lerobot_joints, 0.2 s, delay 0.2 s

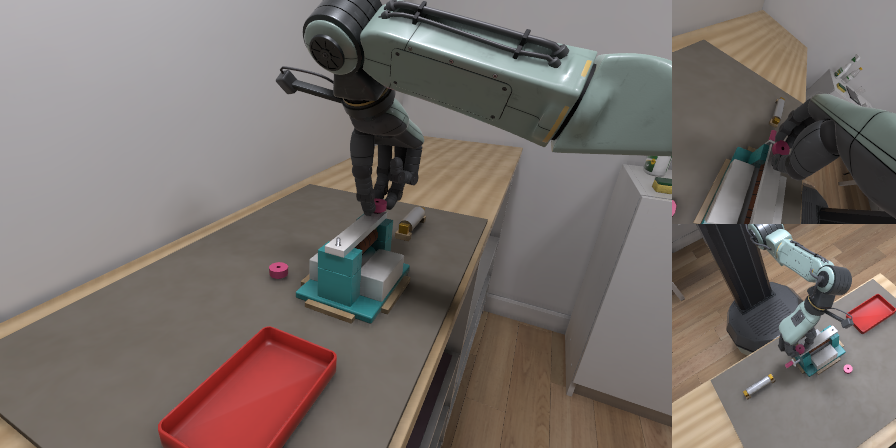R joints -1 42 63 -38 -108 90, 715 -114 126, 0 0 -100, -18 -98 0, 21, tips 20 36 148, 30 77 149, 8 76 149, -13 49 75. Torso joints 691. Camera 522 415 334, 41 -82 -41, -89 -46 2
{"j1.pos": -0.8, "j2.pos": 41.8, "j3.pos": 62.6, "j4.pos": -38.3, "j5.pos": -108.4, "j6.pos": 90.1, "grip.pos": 18, "thumb_x.pos": 20.1, "thumb_y.pos": 36.2, "thumb_z.pos": 148.0, "index_x.pos": 30.4, "index_y.pos": 76.7, "index_z.pos": 149.2, "middle_x.pos": 8.1, "middle_y.pos": 76.4, "middle_z.pos": 148.8, "ring_x.pos": -13.2, "ring_y.pos": 48.8, "ring_z.pos": 75.1, "t1.pos": 691.1}

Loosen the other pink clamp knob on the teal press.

{"j1.pos": 1.3, "j2.pos": 30.3, "j3.pos": 83.5, "j4.pos": -32.7, "j5.pos": -94.5, "j6.pos": 55.7, "grip.pos": 5, "thumb_x.pos": 21.0, "thumb_y.pos": 49.6, "thumb_z.pos": 145.2, "index_x.pos": 29.3, "index_y.pos": 70.7, "index_z.pos": 148.3, "middle_x.pos": 8.1, "middle_y.pos": 70.6, "middle_z.pos": 147.6, "ring_x.pos": -13.2, "ring_y.pos": 49.9, "ring_z.pos": 70.0, "t1.pos": 691.2}
